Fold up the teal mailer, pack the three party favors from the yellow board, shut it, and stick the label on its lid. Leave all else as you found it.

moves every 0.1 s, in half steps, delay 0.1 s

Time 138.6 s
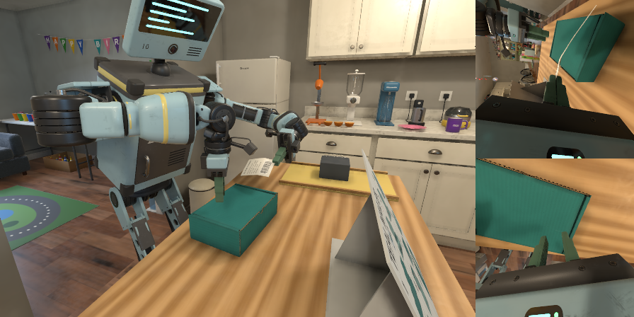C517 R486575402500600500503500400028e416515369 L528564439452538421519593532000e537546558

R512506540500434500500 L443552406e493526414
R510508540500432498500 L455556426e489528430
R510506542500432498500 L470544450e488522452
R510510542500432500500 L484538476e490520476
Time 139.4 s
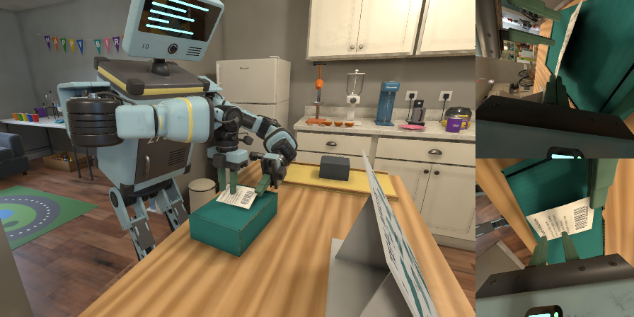C517 R490579418500600500583500445028e427518375 L514579416453538420520593532000e534554536

R500524500 Le500502502
R500518500
R500516500
R500512500
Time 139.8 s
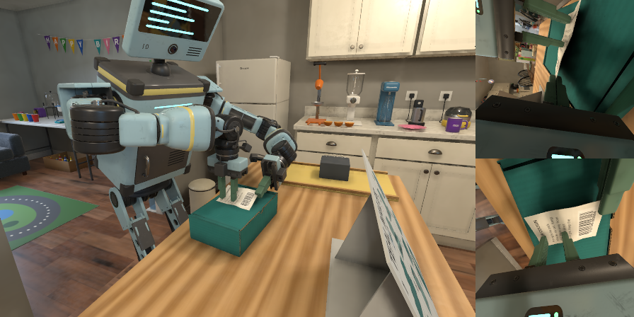C517 R490585419500600500586500450028e427521375 L514581417453538420520593532000e534555537

R500512500
R498510500
hold
L500500500500500502500
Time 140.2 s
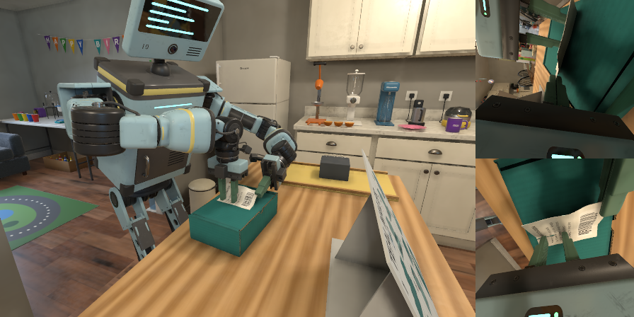C517 R490586419500600500586500450028e427522375 L514580417453538420520593532000e534555537

hold
L500500500500500500514
hold
L500498500
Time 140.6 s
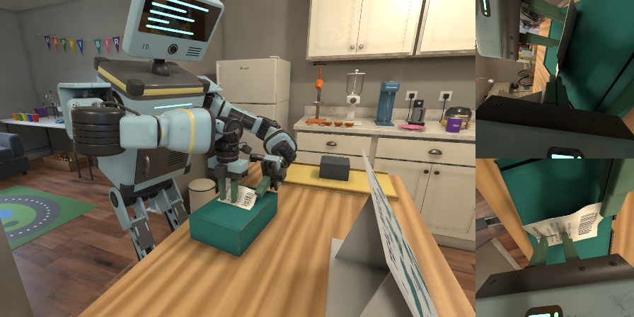C517 R490586419500600500586500450028e427522375 L514580417453538420519593532007e534555537

hold
L502498500
hold
L504498502
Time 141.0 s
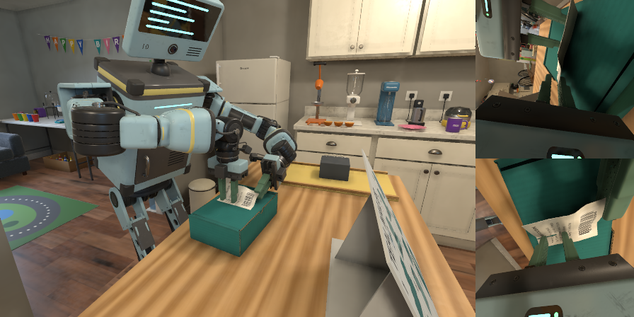C517 R490586419500600500586500450028e427522375 L514580417453538420519593532014e534555537

L508498510
L512498520
L518498528
L522498536e504494534
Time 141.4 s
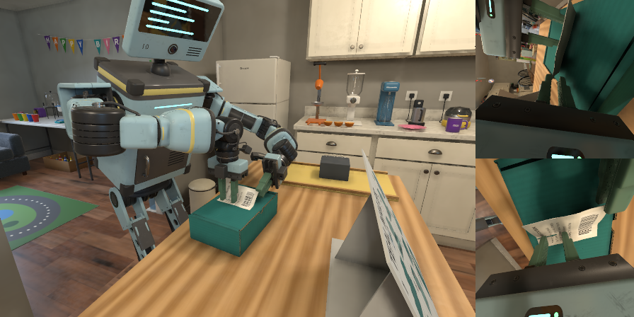C517 R490586419500600500586500450028e428522375 L515580419453538420519593532014e535555539

L534484554e506486552
L543466572500500500540e505478568
L549450580500500500540e505470574
L547440578500500500540e505466570
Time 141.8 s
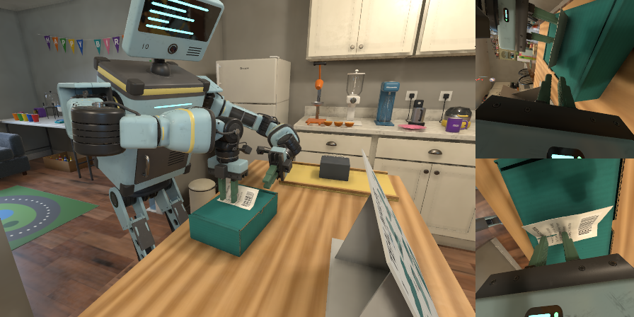C517 R490586419500600500586500450028e427522375 L522576431453538420519593533019e536552551

L543434574e503464564
L541434570500502500500e500464558
L530454546e498474536
L512482516
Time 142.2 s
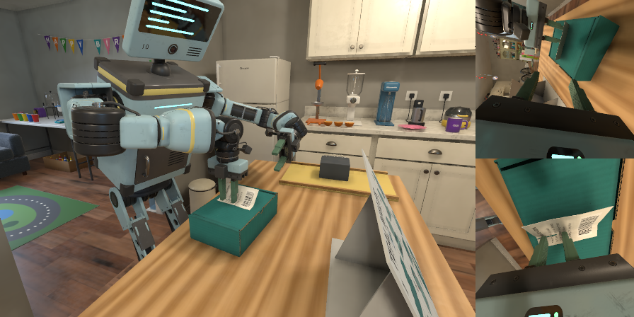C517 R490586419500600500586500450028e427522375 L530564445454538420519593533059e536544565

hold
L500502498
hold
hold
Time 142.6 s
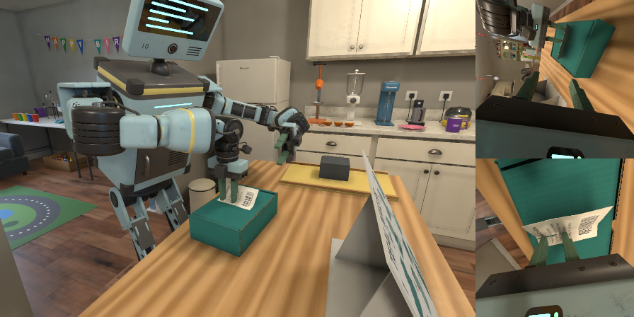C517 R490586419500600500586500450028e427522375 L533560449453538420519593532059e536543567

hold
R516484498
R534462498
R558464500
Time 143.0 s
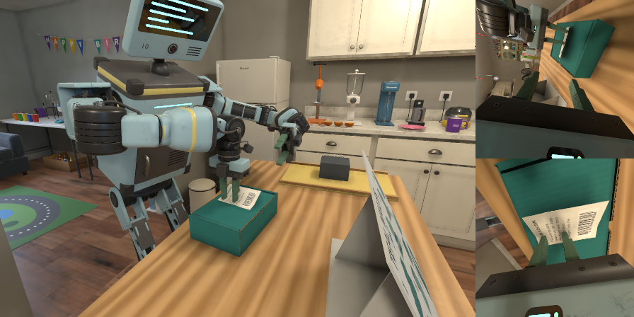C517 R492583419500600500586500449028e428521376 L533560449453538420519593532059e536543567

R570486503
R558508502
R536520502
R516522500
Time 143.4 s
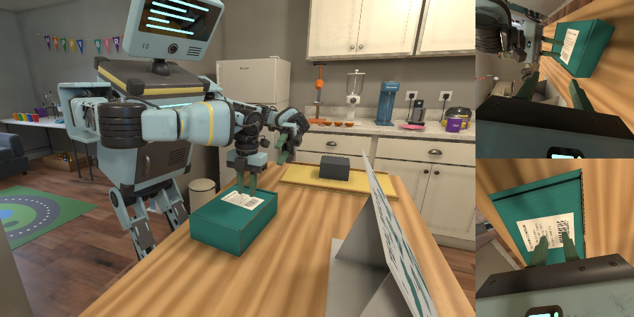C517 R504581419499600500586501449028e437520382 L533560449453538420519593532059e536543567

R504516500
R500514500
R500514500
R500514500
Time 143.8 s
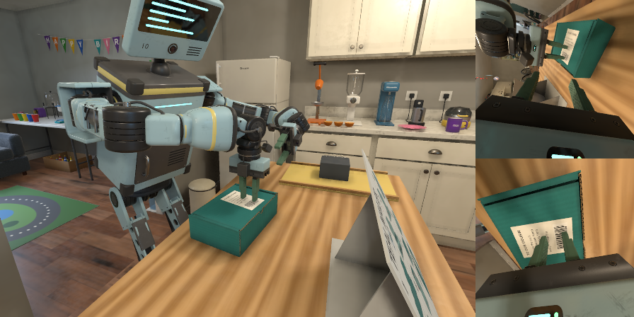C517 R506585419500600500586500449028e438522383 L533560449453538420519593532059e536543567

R500512500
hold
hold
hold
R500492500e500488498
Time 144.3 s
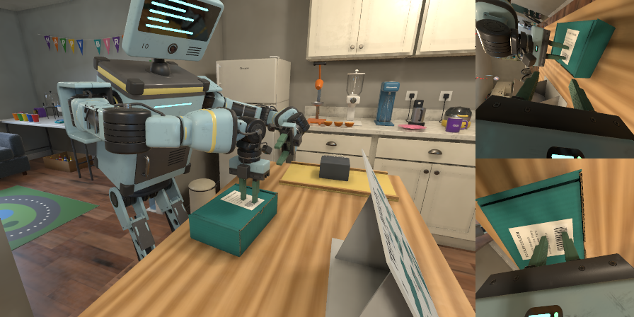C517 R506586419500600500586500449028e438523383 L533560449453538420519593532059e536543567

R498480496
R486478478
R474486460
R478502464
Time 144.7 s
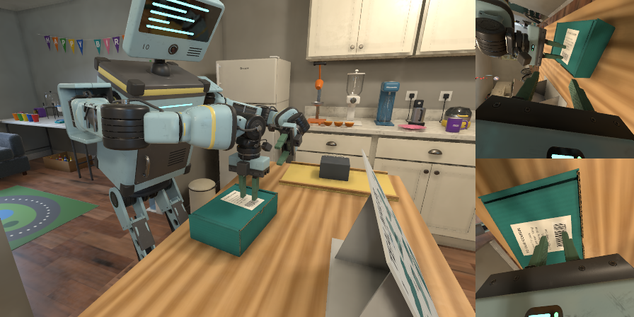C517 R505583417500600500586500449028e437521382 L533560450453537420519593532059e536543567

R488512478
R496516492
R500514498
R500514500
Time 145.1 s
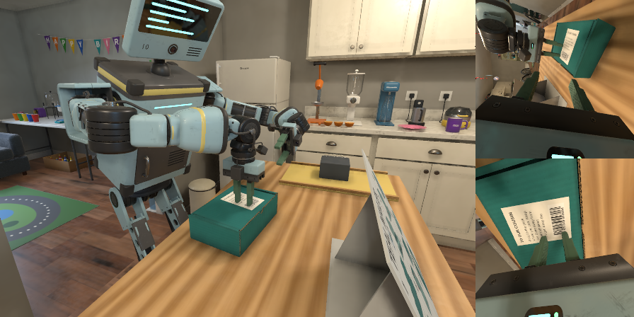C517 R502585412500600500586500449028e433522379 L533560449453538420519593532059e536543567

R498514500
R500510500
R500508500
R500494500
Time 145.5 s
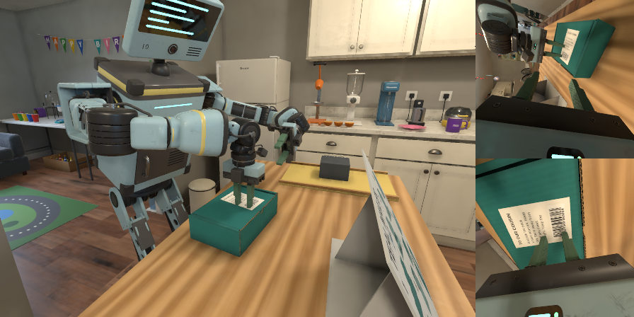C517 R502586412500600500586500449028e433523379 L533560449453538420519593532059e536543567

R496482508
R480478546e500482500
R461484582e506484506
R465500576e508496508
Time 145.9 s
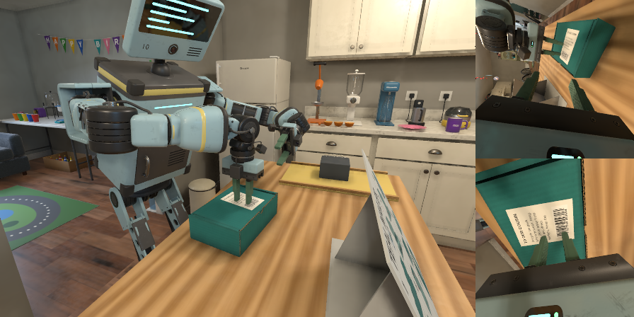C517 R500583416500600500586500449028e433521379 L533560449453538420519593532059e536543567

R482512544
R492518518
R498514504
R500514500
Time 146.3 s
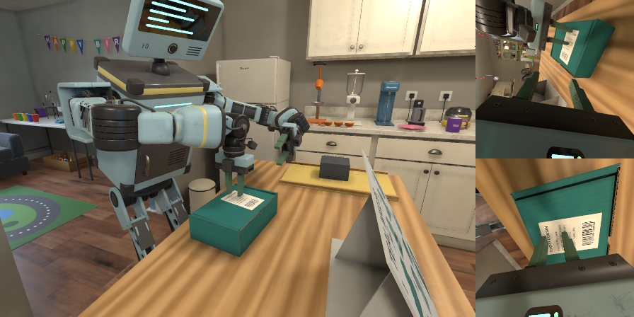C517 R495585427500600500586500449028e434521380 L533560449453538420519593532059e536543567

R500514500
R500512500
R500514500
hold
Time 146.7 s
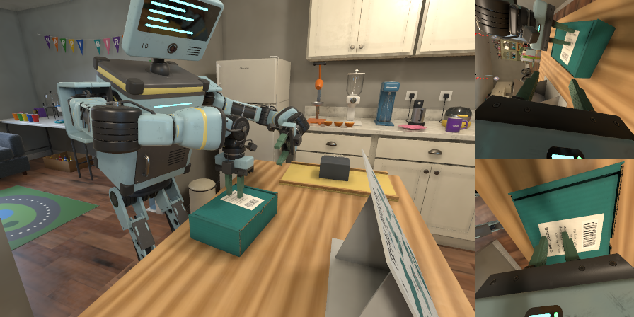C517 R495586427500600500586500449028e434522380 L533560449453538420519593532059e536543567

hold
R496466496
R488422486
R472410460e456448470
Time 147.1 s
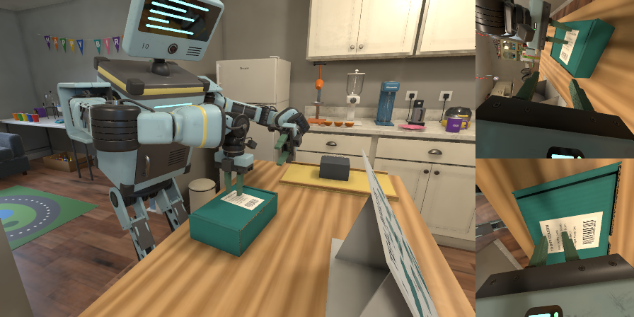C517 R494581426499600500586500449028e434521380 L533560449453538420519593532059e536543567

R451434436500500500532e434460457
R437452417500500500500e416476451
R435462411e408486453
R433466411e404488459
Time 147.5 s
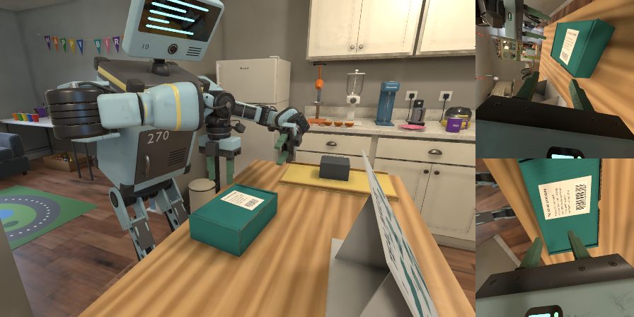C517 R483567412500600500586500449058e421513372 L533560449453538420519593532059e536543567

R435468413e406492467
R437466415e410492475
R441470422e414492481
R452478438
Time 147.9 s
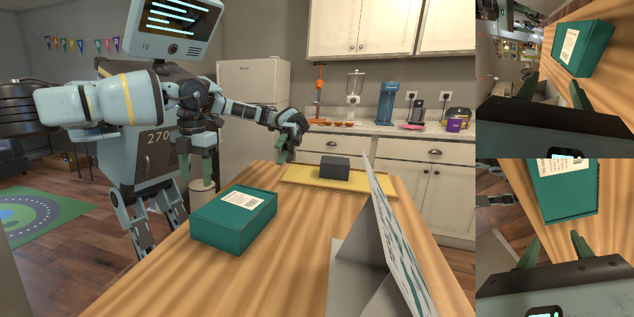C517 R469560393500600500586500449060e400511364 L533560449453538420519593532059e536543567

R468484458
R484492478
hold
hold
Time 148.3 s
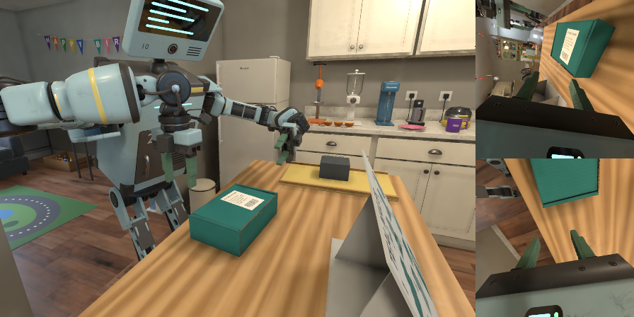C517 R463557386500600500586500449060e390510363 L533560449453538420519593532059e536543567

hold
hold
hold
hold
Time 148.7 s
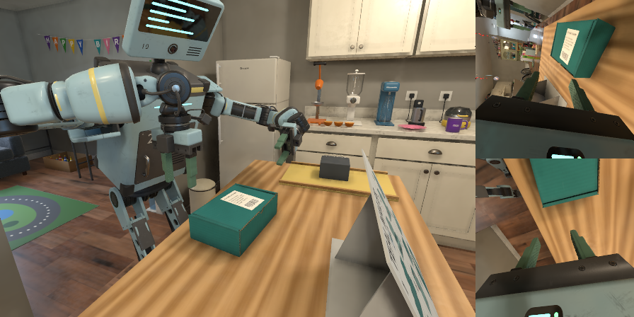C517 R463557386500600500586500449060e390510363 L533560449453538420519593532059e536543567

hold
hold
hold
hold
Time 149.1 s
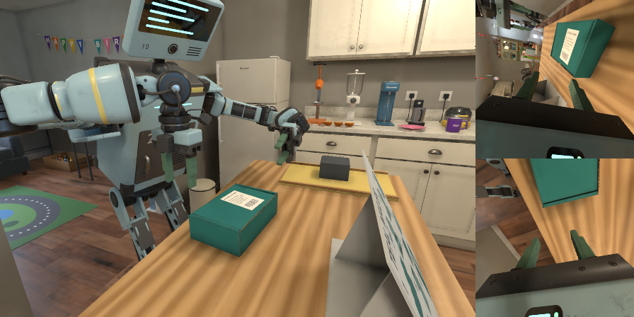C517 R463557386500600500586500449060e390510363 L533560449453538420519593532059e536543567

done
